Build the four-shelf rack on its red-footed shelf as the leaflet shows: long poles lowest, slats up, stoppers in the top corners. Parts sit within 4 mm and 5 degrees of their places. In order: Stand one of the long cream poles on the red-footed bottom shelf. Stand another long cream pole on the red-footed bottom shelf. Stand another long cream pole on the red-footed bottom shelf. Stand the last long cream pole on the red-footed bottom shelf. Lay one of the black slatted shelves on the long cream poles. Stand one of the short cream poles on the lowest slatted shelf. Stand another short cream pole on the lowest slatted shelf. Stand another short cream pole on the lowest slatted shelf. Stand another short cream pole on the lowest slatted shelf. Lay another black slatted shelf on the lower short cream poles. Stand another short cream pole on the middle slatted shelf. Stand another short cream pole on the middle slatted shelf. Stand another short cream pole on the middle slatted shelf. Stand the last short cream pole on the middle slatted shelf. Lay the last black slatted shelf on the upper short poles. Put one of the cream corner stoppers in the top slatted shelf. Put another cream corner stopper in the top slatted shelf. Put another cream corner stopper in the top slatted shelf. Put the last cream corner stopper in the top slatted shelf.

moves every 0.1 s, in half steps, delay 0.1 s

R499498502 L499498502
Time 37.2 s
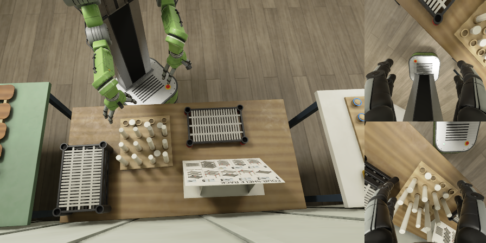C570 R429759357500600500572500569126t518426647i518574647m482574647r482426647e409717429 L496758410500600500428500431126t518574647i518426647m482426647r482574647e482710485

hold
Re501512496 Le500498500
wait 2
L499498502
hold
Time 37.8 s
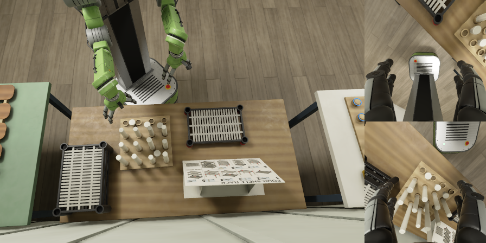C570 R429759357500600500572500569126t518426647i518574647m482574647r482426647e409718428 L496758410500600500428500431126t518574647i518426647m482426647r482574647e482710485

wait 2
B501503496
B504511486
B509522473
B513533460
B518542449
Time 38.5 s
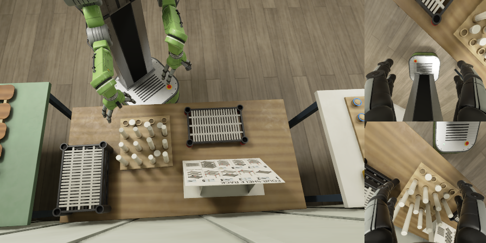C570 R428759359501600500575499566126t518426647i518574647m482574647r482426647e411718431 L496758409500600500425501434126t518574647i518426647m482426647r482574647e486710485

B521550440
B524556432
B526560426
B528562422
B529563421
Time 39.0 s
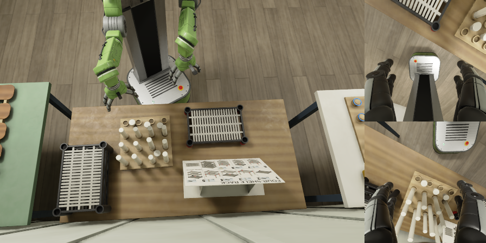C570 R429758371500600500588500548126t518426647i518574647m482574647r482426647e428718445 L507758405500600500412500452126t518574647i518426647m482426647r482574647e513710480

B528562423
B527560426
B524555432
B521549440
B517541450
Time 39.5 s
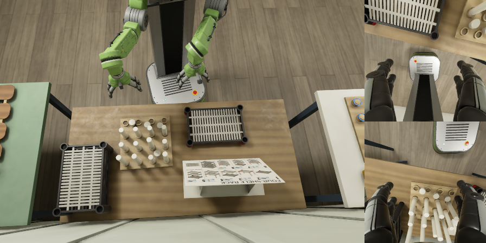C570 R433758384500600500597500523126t518426647i518574647m482574647r482426647e451718456 L517758396500600500403500477126t518574647i518426647m482426647r482574647e543710467

B513531461
B509521473
B504511487
hold
hold
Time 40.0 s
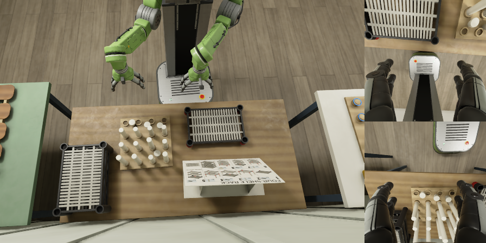C570 R436758390500600500599500510126t518426647i518574647m482574647r482426647e463718459 L521759391500600500401500490126t518574647i518426647m482426647r482574647e555710458

hold
hold
hold
hold
hold
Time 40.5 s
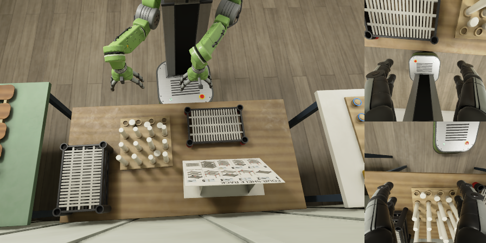C570 R435759390500600500599500510126t518426647i518574647m482574647r482426647e463718459 L520758391500600500401500490126t518574647i518426647m482426647r482574647e555710458

hold
hold
R502500484t500504500i500496500m500496500r500504500 L508498492500498500500t500496500i500504500m500504500r500496500
R504502462500498500500t500509500i500491500m500491500r500509500 L518498482500496500500t500490500i500510500m500510500r500490500
R507506434503490501500t500512500i500488500m500488500r500512500 L527500471503492501500t500488500i500512500m500512500r500488500
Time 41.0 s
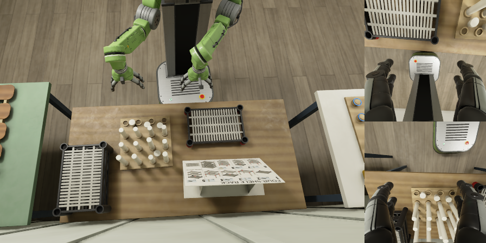C570 R436759388500600500599500510126t518428647i518571647m482571647r482429647e461718455 L522758390500600500401500489126t518572647i518428647m482428647r482572647e555710457

R511510417504480500500t500510500i500489500m500489500r500511500 L535500464503490501500t500490500i500511500m500511500r500489500
R514510414507470501500t500507500i500489500m500489500r500511500 L544500456504486500500t500493500i500511500m500511500r500489500
R513508423508464503500t500506500i500489500m500489500r500511500 L552498452504484500500t500494500i500511500m500511500r500489500
R514506434506462504500t500505500i500489500m500489500r500511500 L558496456504480500500t500495500i500511500m500511500r500489500
R514504440506462504500t500506500i500489500m500489500r500511500 L563494459504478500500t500494500i500511500m500511500r500489500
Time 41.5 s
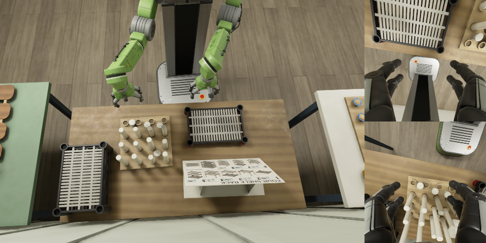C570 R438762368498600507595500533095t518443647i518554647m482554647r482446647e458715435 L532759379499600504403500477095t518557647i518446647m482446647r482554647e555708448

R514504444506462504500t500507500i500489500m500489500r500511500 L566490460504476500500t500493500i500511500m500511500r500489500
R513506447506462504500t500508500i500489500m500489500r500511500 L566490462505476502500t500492500i500511500m500511500r500489500
R513506449506462504500t500509500i500489500m500489500r500511500 L565488464505476502500t500492500i500512500m500512500r500488500
R512504452505462507500t500509500i500488500m500488500r500512500 L565488464505476502500t500491500i500505500m500505500r500495500
R511504454505462507500t500509500i500489500m500489500r500511500 L563486469505474502500t500491500i500505500m500505500r500495500
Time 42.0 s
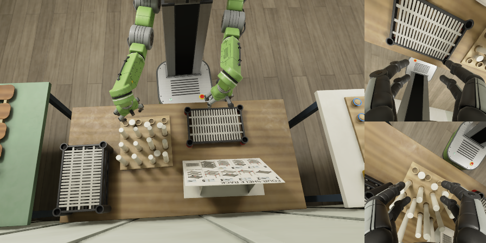C570 R441763354492599512580499560071t518453647i518539647m482539647r482461647e458711422 L547757369496600509409500459071t518547647i518461647m482461647r482539647e559705440

R512504456505462507500t500508500i500494500m500494500r500506500 L565484473503474503500t500491500
R513502458503462507500t500511500i500495500m500495500r500505500 L564482476503474503500t500498499i500506499m500506499r500494499
R512502460504462509500t500505499i500498499m500498499r500502499 L564480476503474503500t500487498i500522495m500522495r500478495
R512502462504464509500t500509498i500485496m500485496r500515496 L562480476505474502500t500496500i500501500m500501500r500499500
R512500462503464507500t500502500i500499500m500499500r500501500 L562480478503474503500t500489499i500510498m500510498r500490498
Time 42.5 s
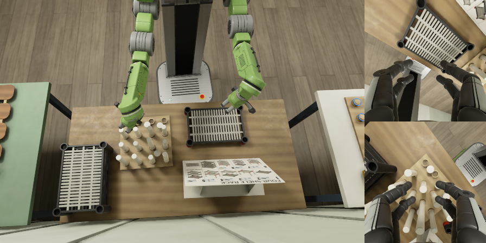C570 R443765341480597513553499585046t518467647i518528647m482528647r482472647e461706409 L565752361490599512422500437042t518533646i518475645m482475645r482525645e566700429

R511500463501462508500t500504500 L565480479503474503500t500503501i500489502m500489502r500511502
R509500464502462510500t500502501 L566478481503474503500
R511500463502462510500 L566474481503474503500
R511500463499462509500r500499500 L567474483502474504500
R509500464499462509500 L567474485502476504500
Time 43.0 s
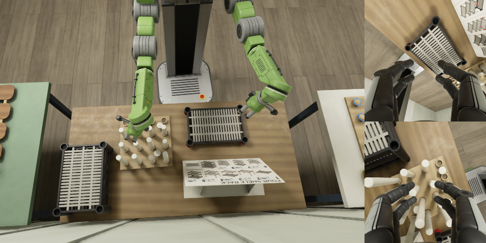C570 R446765330469595508522499598040t518472647i518527647m482527647r482472647e465703403 L582747355484598513439500420051t518534647i518467646m482467646r482533646e576694421

R510498466500464511500 L568472487502476504500
R507496465498464512500 L570470486502476504500
R508498466498462510500 L571470488501478502500
R507498465498462510500 L570470490501480502500
R509496464496462510500 L566470492501482502500
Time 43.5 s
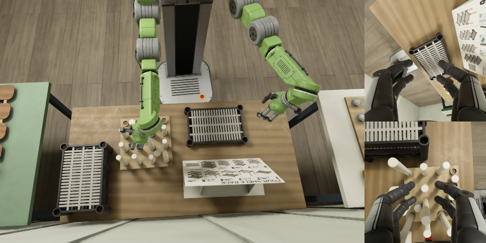C570 R447765321460592497491499600040t518472647i518528647m482528647r482472647e468702400 L598741350478597511456500410052t518534647i518466646m482466646r482534646e584689416

R509494464496462510500 L560472492501484502500
R509494464495464509500 L552478496501488502500
R506492463495464509500 L540484498498492501500
R506490463495462509500 L530488498498494501500
R510486461493462509500 L516492502
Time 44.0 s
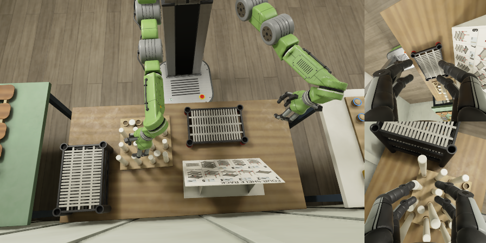C570 R450764310456588481459499591040t518472647i518528647m482528647r482472647e470702400 L613735348474596509468500405052t518534647i518466646m482466646r482534646e594682412

R512484460493462509500
R512478462492462508500
R516470465490462508500
R520462476490464508500
R524454490490464506500
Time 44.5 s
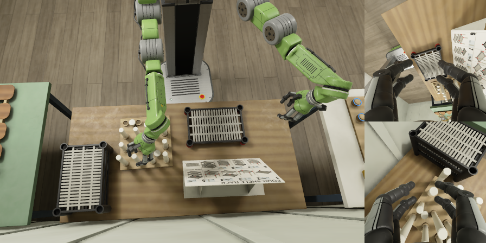C570 R454759298459582459429499570040t518472647i518528647m482528647r482472647e471704402 L615734348474596508469500405052t518534647i518466646m482466646r482534646e595681411

R527448517490464506500 L497498503
R526450546490464506500
R527458575493474503500
R527474595496486502500
R524500598498496501500
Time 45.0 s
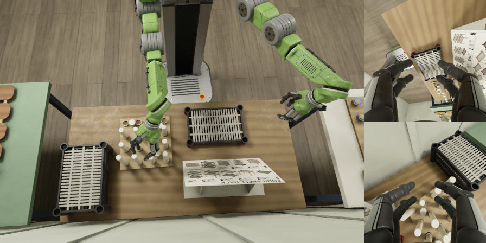C570 R461747305469576443412500548040t518472647i518528647m482528647r482472647e470711417 L615734348474596509469500405052t518534647i518466646m482466646r482534646e595681411

R517528588e498526579 Le500502496
R511558569
R506578552
R502578532
R502558514500500500500
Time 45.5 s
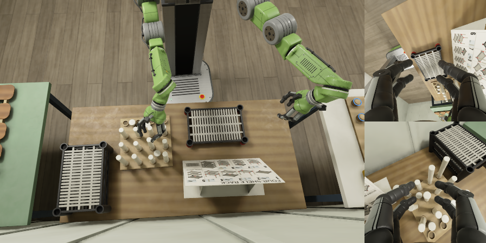C570 R466758326470576442411500547040t518472647i518528647m482528647r482472647e469720438 L615734348474596508469500405052t518534647i518466646m482466646r482534646e595681411

R500534506
hold
hold
R497498503
hold
hold
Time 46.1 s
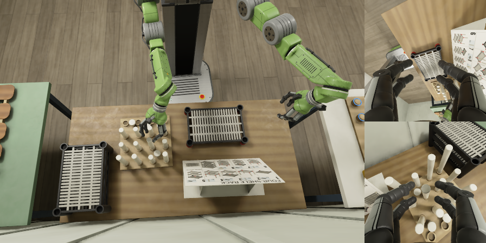C570 R466764327470576442411500546040t518472647i518528647m482528647r482472647e469722439 L615734348474596508469500405052t518534647i518466646m482466646r482534646e595681411

R496498502 L497496503
hold
R497498503 L496496506
hold
hold
L498498501
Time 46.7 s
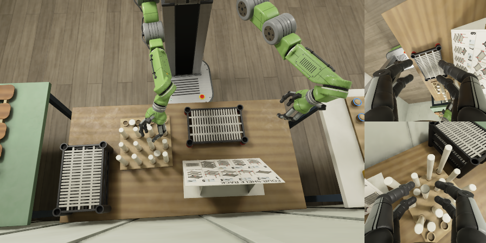C570 R465764327470576442411500546040t518472647i518528647m482528647r482472647e469722439 L615734348474596508469500405052t518534647i518466646m482466646r482534646e595681411

R498504501t500501500i500498500m500498500r500502500
R498516501t500508498i500489497m500489497r500511497
R498532501t500502500i500497500m500497500r500503500
R498548501t500506499i500492498m500492498r500508498
R498548501t500499501i500503501m500503501r500497501
